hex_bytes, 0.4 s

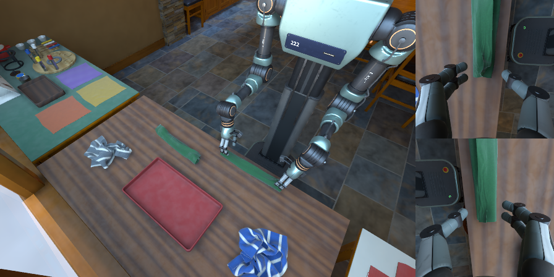R 115 882 633, 13 96 -24, -62 -11 -78, 61, tips 0 -40 145, 12 39 146, -12 38 147. L 350 882 449, -24 97 5, 62 11 78, 61, tips 0 40 145, 12 -38 147, -12 -39 146. Base. Camera 1724, 0 78 62, 100 0 0

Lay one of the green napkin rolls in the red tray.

81382E80A8A57E18287958008008008008008008008008007FD7CA80A7647EC7E179A800800800800800800800800800800800800
